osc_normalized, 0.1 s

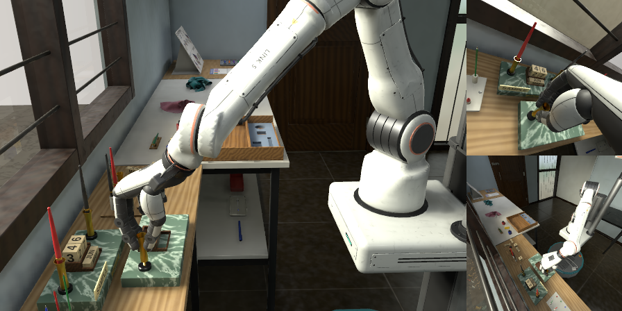R 629 167 95, 2 0 -100, 87 -50 2, 3, tips 21 55 176, 33 81 178, 8 78 178, -14 62 80, -31 59 72. Base. Camera 458 903 592, -2 -92 -39, -100 2 -1

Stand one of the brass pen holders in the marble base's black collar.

[0.004, -0.001, -0.011, 0.000, 0.000, 0.000, 1.00, 0.000, 0.000, 0.000, 0.000, 0.000, 0.000, 0.000, 0.000, 0.000, 0.000, 0.000, 0.000, 0.000, 0.000, 0.000, 0.000, 0.000, 0.000]
